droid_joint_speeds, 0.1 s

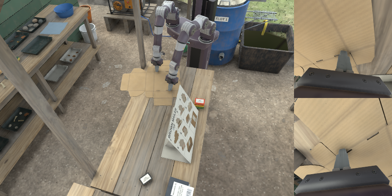R joints -23 45 21 93 -3 15 11, 451 -29 16, 9 2 -100, -26 96 0, 0. L joints 2 50 19 86 -6 10 11, 548 213 18, 26 3 -97, -13 99 0, 0. Torso joints 775. Base. Camera 1422 979 1288, -41 -50 -76, -71 70 -8

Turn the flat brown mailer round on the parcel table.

[-0.11, -0.07, 0.06, 0.11, -0.06, -0.05, 0.15, 1.00, 0.13, -0.18, 0.09, 0.28, 0.01, 0.09, -0.06, 1.00, 0.000, 0.000, 0.000, 0.00]
